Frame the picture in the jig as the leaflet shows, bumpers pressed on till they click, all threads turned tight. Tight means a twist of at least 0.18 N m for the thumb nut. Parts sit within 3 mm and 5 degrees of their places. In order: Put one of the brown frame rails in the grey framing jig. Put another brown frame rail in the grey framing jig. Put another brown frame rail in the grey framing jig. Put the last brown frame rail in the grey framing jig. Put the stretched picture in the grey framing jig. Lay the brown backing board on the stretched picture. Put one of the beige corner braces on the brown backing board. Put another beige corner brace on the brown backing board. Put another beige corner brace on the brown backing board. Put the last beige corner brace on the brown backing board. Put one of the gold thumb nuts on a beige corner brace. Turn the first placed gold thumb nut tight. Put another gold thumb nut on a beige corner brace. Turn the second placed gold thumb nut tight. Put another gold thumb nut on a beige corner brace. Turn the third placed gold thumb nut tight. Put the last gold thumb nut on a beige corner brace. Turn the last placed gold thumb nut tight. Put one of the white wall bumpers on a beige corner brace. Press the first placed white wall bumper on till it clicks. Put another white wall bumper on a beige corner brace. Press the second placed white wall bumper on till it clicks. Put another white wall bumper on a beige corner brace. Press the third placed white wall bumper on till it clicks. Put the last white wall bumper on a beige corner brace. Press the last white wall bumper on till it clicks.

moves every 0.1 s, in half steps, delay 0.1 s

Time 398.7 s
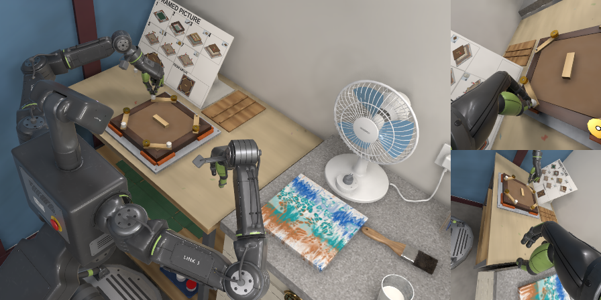C544 R520747476500600499473501596031t515524624i523570625m506570625r490541566l479539559e536737390 L461777605500600499400500499000t514457624i516448626m506456569r490459562l479460556e368745581

L500508500
L498510499t502488495i502514495
L497512498t502484493i501518492
L497516498t502489496i500512495
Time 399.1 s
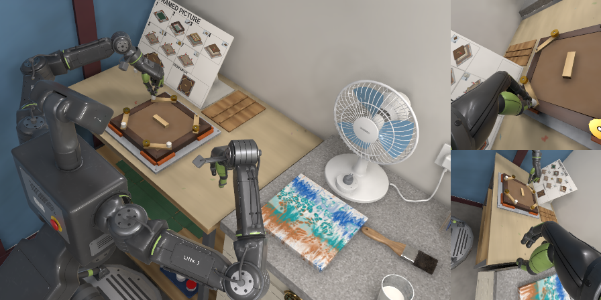C544 R520747475500600499473501596031t515524624i523570625m506570625r490541566l479539559e536737390 L461778605501600500400501499000t513458624i517450625m507456568r490459561l479460555e368745581

L497520500t502492497i501508497m500500501r500500501
L494524501m500500502l500501501
L493528502
L494532501r500500501
